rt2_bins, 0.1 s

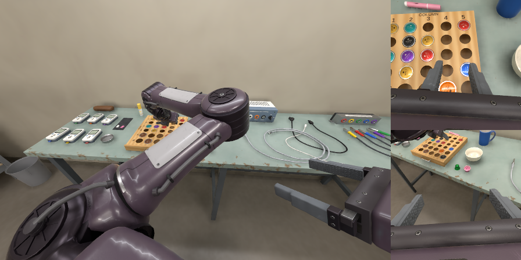R 367 -19 294, 33 80 -50, 92 -38 -1, 110. L 525 531 122, 58 34 -74, 44 -89 -7, 43. Camera 124 53 520, 63 49 -60, 61 -79 0

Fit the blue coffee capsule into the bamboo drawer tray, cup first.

0 128 128 128 128 128 128 0 135 126 120 124 129 122 156
